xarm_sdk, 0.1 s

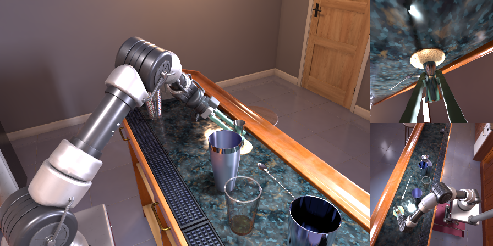R 668 229 53, 59 -48 -64, 63 77 0, 21. Camera 199 -488 627, 30 80 -52, 92 -39 -7
arm.set_servo_cartesian([668.5, 229.2, 53.4, 179.6, 49.9, 140.3])
arm.set_gripper_position(189)

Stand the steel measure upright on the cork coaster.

arm.set_servo_cartesian([667.7, 228.6, 51.6, 179.6, 49.9, 140.3])
arm.set_gripper_position(1)
